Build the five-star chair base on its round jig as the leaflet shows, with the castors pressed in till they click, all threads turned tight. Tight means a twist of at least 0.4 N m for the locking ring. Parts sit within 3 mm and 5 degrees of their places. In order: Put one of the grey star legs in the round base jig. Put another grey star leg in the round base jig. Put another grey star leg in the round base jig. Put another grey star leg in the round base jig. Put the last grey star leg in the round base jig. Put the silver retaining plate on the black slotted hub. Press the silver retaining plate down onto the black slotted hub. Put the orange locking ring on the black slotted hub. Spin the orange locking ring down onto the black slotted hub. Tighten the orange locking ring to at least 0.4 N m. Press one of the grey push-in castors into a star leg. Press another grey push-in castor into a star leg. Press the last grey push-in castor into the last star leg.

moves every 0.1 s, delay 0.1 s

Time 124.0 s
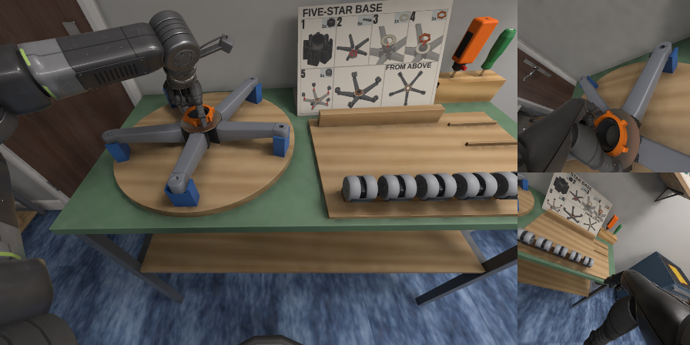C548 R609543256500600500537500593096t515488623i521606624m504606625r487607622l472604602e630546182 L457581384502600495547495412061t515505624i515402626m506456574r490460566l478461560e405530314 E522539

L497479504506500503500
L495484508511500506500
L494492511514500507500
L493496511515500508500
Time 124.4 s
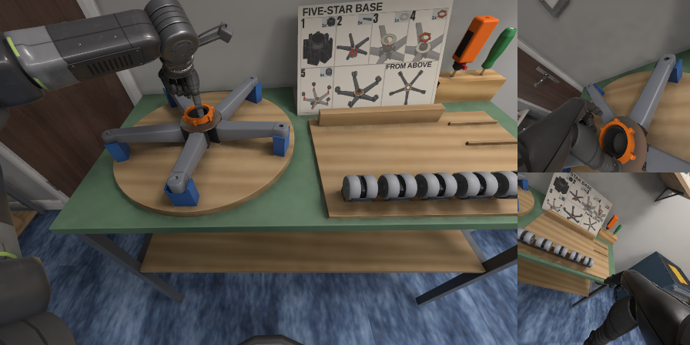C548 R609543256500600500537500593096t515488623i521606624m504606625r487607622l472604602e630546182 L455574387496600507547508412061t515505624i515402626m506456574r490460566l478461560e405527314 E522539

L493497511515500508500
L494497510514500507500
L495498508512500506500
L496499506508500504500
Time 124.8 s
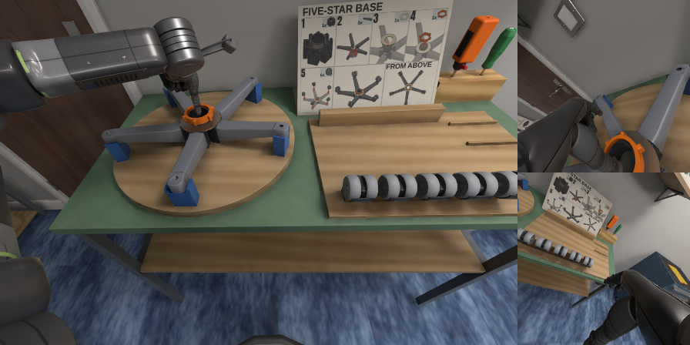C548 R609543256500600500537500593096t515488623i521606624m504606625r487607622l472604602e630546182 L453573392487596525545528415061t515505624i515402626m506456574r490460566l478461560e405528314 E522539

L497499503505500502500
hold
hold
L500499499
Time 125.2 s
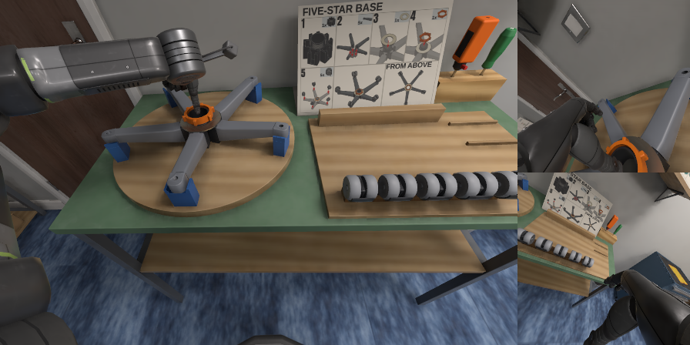C548 R609543256500600500537500593096t515488623i521606624m504606625r487607622l472604602e630546182 L452573393485595529545533417061t515505624i515402626m506456574r490460566l478461560e405528314 E522539

hold
Lt505497501i500497499m500500501
Lt533477500i502489497m499501515r500501505l501500501
Lt555449487i506470486m498471545r498491535l500500514
Lt551425468i509463477m498419544r493449554l492477541
Lt516418454i510468476m499398514r493405532l481435537
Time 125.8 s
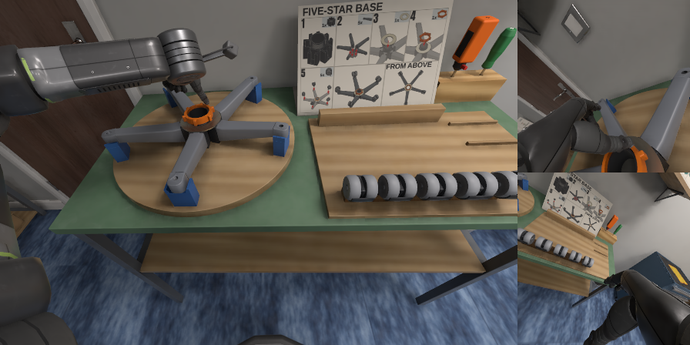C548 R609543256500600500537500593096t515488623i521606624m504606625r487607622l472604602e630546182 L452573393485595529545533417042t571460614i520376615m504429621r488451603l479460578e405528314 E522539

Lt485437461i507481483m500423486r495411501l481419509
Lt481466479r498444477l487440486
Lt492491495i499501501m500493494l497480488
Lt499506505i493523518m500520513r500502501l499496496
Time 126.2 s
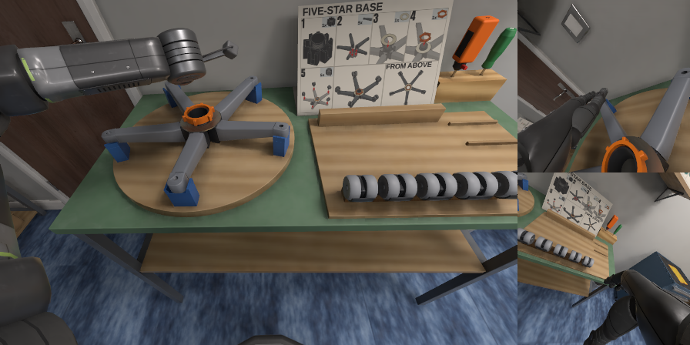C548 R609543256500600500537500593096t515488623i521606624m504606625r487607622l472604602e630546182 L452573393485595529545533417028t560399576i527359600m504353607r482359601l460381589e405528314 E522539

Lt493521512i490555528m500568515r503548520l501516510
Lt482534511i493578521m501596483r506591501l510557510
Lt470543501i497567505m502578455r507588462l517577482
Lt471537493m502536454r505552451l515559463
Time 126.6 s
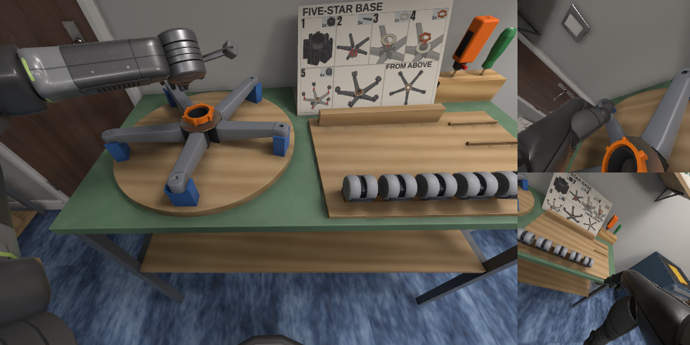C548 R609543256500600500537500593096t515488623i521606624m504606625r487607622l472604602e630546182 L452573393485595529545533417000t542431589i516436628m505449598r488447603l468439599e405528314 E522539

Lt480524494i501514497l510523462
Lt490510496i501503499
Li500503499m500500498r500500494l501500493
L499505500t498502498i500502500
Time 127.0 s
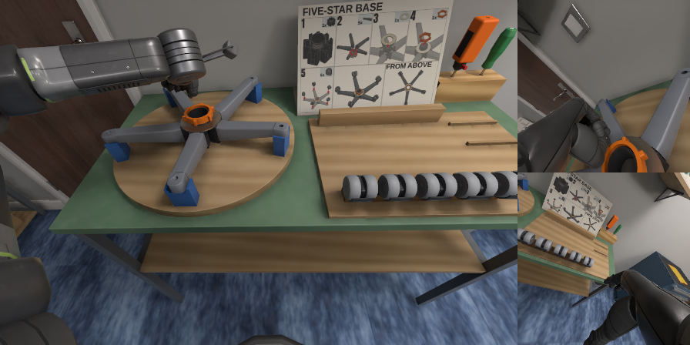C548 R609543256500600500537500593096t515488623i521606624m504606625r487607622l472604602e630546182 L452573393485595529545533417000t522454582i517451625m506457575r490460570l477462561e405528314 E522539

L499515500500500501500i500501500m500500499
L499522500e503503503
L500521499e504504504
L507514500
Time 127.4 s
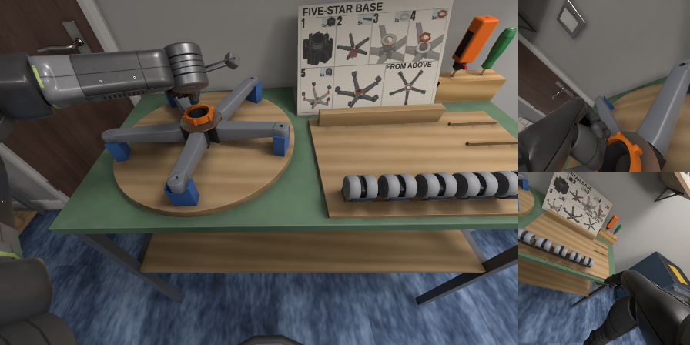C548 R609543256500600500537500593096t515488623i521606624m504606625r487607622l472604602e630546182 L452580393484594529544533417000t521456581i517452625m506457575r490460567l478462560e406529315 E522539

L518508502
L528502502
L532500496
L530499487
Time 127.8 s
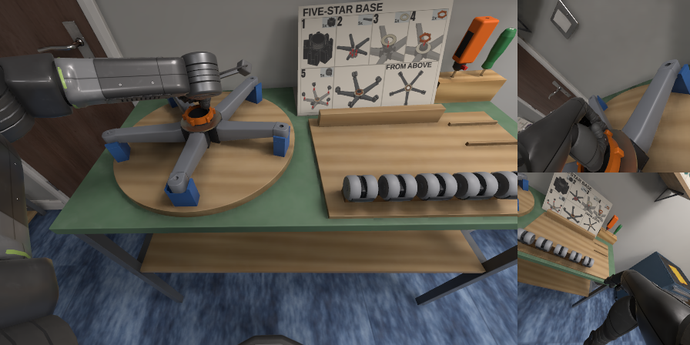C548 R609543256500600500537500593096t515488623i521606624m504606625r487607622l472604602e631546182 L461583394484594529544533417000t521456580i517451625m506457575r490460567l478462560e412530319 E522539

L524499479e514494505
L515499473e507493501
L507499470i500502499
L499499469i500503499
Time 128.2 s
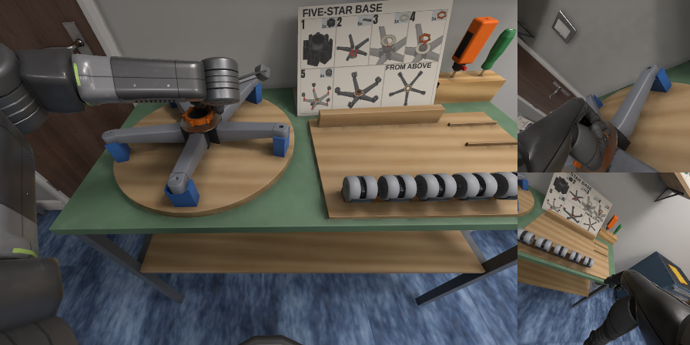C548 R609544256500600500537500593096t515488623i521606624m504606625r487607622l472604602e630546181 L468583385485594529544533417000t521456580i517451625m506457575r490460567l478462560e415528320 E522539

L491499470
L483499474499499500500
L476499478
L472500485
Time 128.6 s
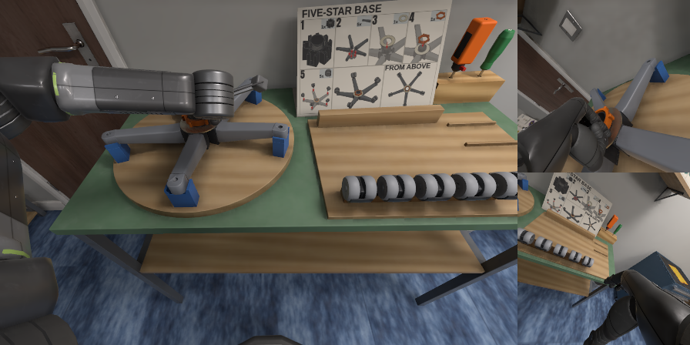C548 R609544256500600500537500593096t515488623i521606624m504606625r487607622l472604602e630546182 L464583375485594529545533417000t521456580i518455624m506457574r490460567l478462560e408529316 E522539

L470500493e474506484
L469500501i499497501e476506484
L469499509i499495502e479506485
L472499516
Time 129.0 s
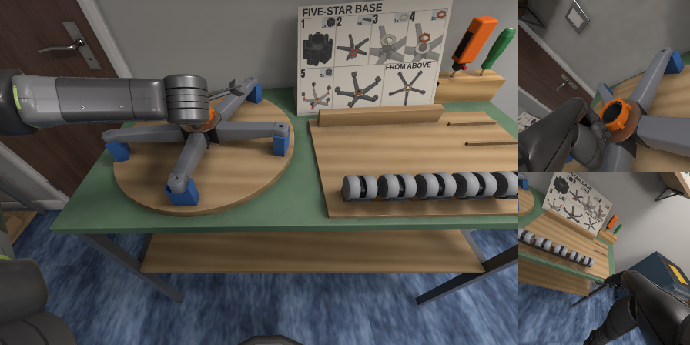C548 R609543256500600500537500593096t515488623i521606624m504606625r487607622l472604602e630546182 L453583374484595528545532417000t521456580i518457623m506457574r490460567l478462560e399531311 E522539

L476499524i499493502
L485499529i499494502e496510500
L494499533i499494502
L504500532
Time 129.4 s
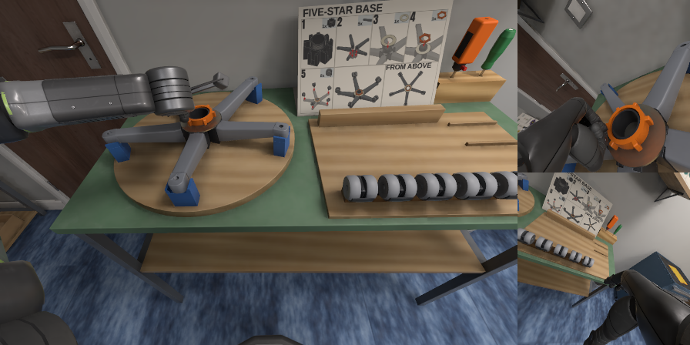C548 R609543256500600500537500593096t515488623i521606624m504606625r487607622l472604602e631546182 L446583383484595528545532417000t521456580i517452625m506457574r490460567l478462560e397534310 E522539

L513499530i499496501
L521499524
L527499518
L531499510
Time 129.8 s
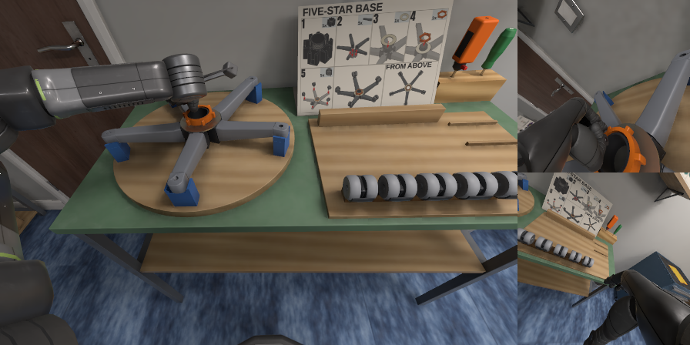C548 R609543256500600500537500593096t515488623i521606624m504606625r487607622l472604602e631546182 L453583393484595528545532417000t521456580i517451625m506457574r490460567l478462560e406533316 E522539

L532499501e526493513
L531499492e522493510
L527498483e516492506
L520499476i500499500
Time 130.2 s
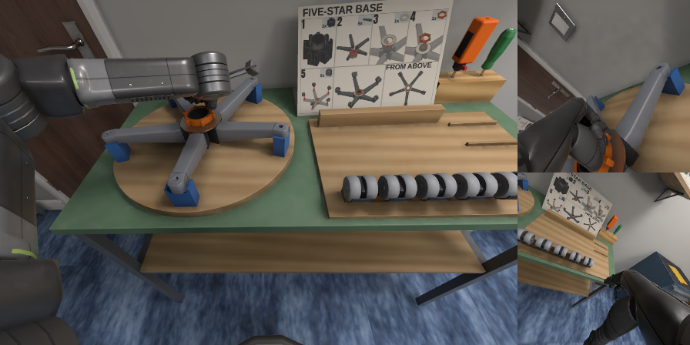C548 R609543256500600500537500593096t515488623i521606624m504606625r487607622l472604602e630546182 L465583391484595528545532417000t521456580i517450625m506457574r490460567l478462560e414531320 E522539

L512498471
L504499468
L496499469
L487499472
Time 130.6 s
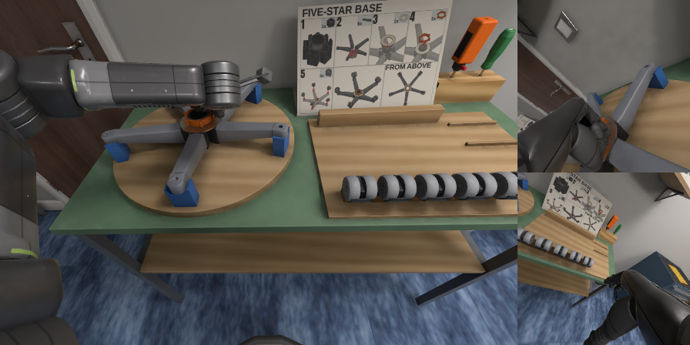C548 R609544256500600500537500593096t515488623i521606624m504606625r487607622l472604602e630546182 L468583382484594529545533417000t521456580i517452624m506457574r490460567l478462560e414530320 E522539

L480499476
L475499482i499496501
L471500489e474504484
L469500496e474505483
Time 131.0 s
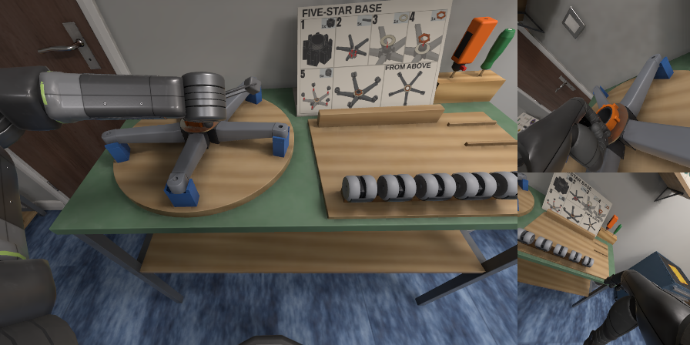C548 R609544256500600500537500593096t515488623i521606624m504606625r487607622l472604602e630546182 L460583373484594529544533417000t521456580i518455623m506457574r490460567l478462560e404532315 E522539

L468500504i498492502e475506483
L470500512e480508486
L473499520i498491503e487505490
L481499526i499493502
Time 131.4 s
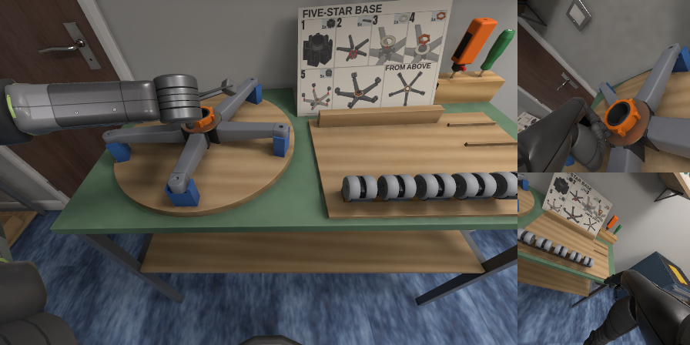C548 R609543256500600500537500593096t515488623i521606624m504606625r487607622l472604602e631546182 L449583376484595528545532417000t521456580i517453624m506457574r490460567l478462560e396534309 E522539

L489499531i498493502
L498500532i499496501
L507499531
L516499527i499497501
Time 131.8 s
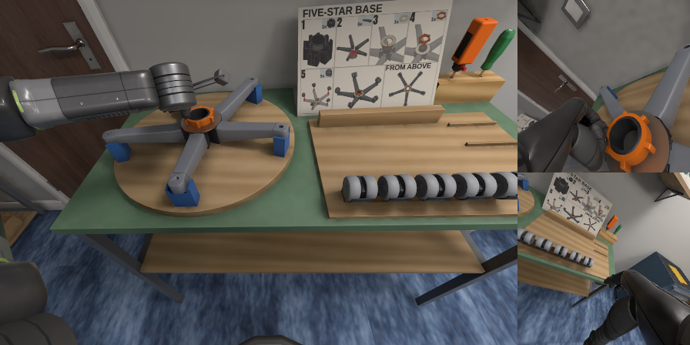C548 R609544256500600500537500593096t515488623i521606624m504606625r487607622l472604602e631546182 L447583388484595528545532417000t521456580i517449625m506457574r490460567l478462560e400534312 E522539

L524499522
L529499514e529493517
L532499506i501505499e528492515
L531498496i501506498e524493512
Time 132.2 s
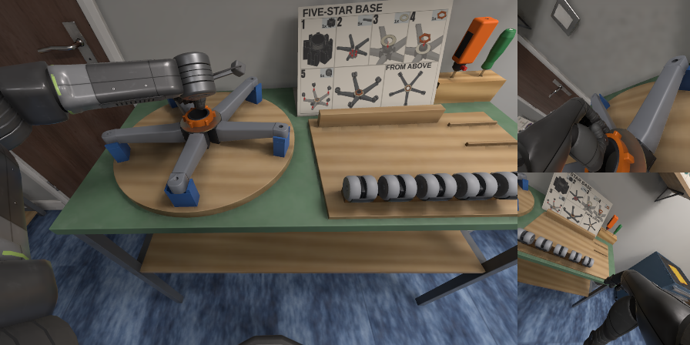C548 R609543256500600500537500593096t515488623i521606624m504606625r487607622l472604602e630546182 L458583394484595528545532417000t521456580i516447626m506457574r490460567l478462560e410531318 E522539

L529498487e520495509
L524498479i500502500
L518499473i500501500
L509498470
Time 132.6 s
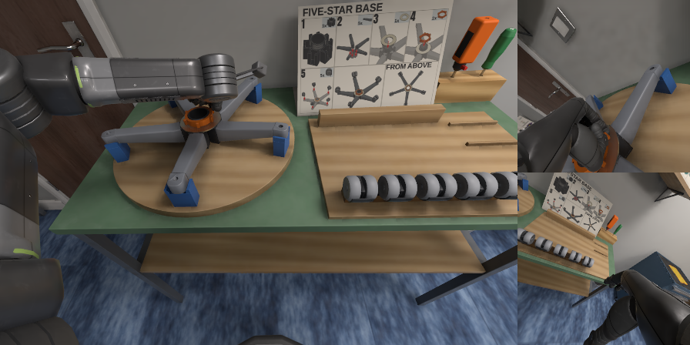C548 R609543256500600500537500593096t515488623i521606624m504606625r487607622l472604602e630546182 L467583388484594529545533417000t521456580i516448626m506457574r490460567l478462560e415530320 E522539

L500499469i501505498
L491499470i501506498
L483500472e480500489
L477500478i500503499e478500487
